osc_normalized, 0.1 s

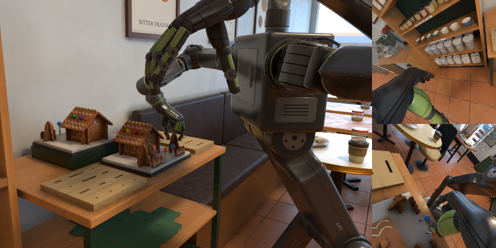R 270 -332 911, 6 -2 -100, -99 16 -7, 12, tips 15 35 124, 21 79 126, 7 45 63, -10 42 57, -21 41 52. L 306 399 1188, 0 0 -100, -100 0 0, 96, tips 15 12 123, 21 -106 124, 4 -106 125, -13 -107 122, -28 -104 102. Base. Camera 382 860 1236, -14 -97 -22, -99 13 2

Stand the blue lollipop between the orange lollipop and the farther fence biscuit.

[0.000, 0.001, 0.004, 0.000, 0.000, 0.000, 0.71, 0.000, -0.038, 0.003, -0.012, -0.013, 0.000, -0.003, -0.003, 0.034, 0.000, -0.007, 0.028, 0.003, -0.004, 0.013, 0.000, 0.000, 0.000, 0.000, 0.000, 0.000, -1.00, 0.000, 0.000, 0.000, 0.000, 0.000, 0.000, 0.000, 0.000, 0.000, 0.000, 0.000, 0.000, 0.000, 0.000, 0.000, 0.000, 0.000, 0.000]
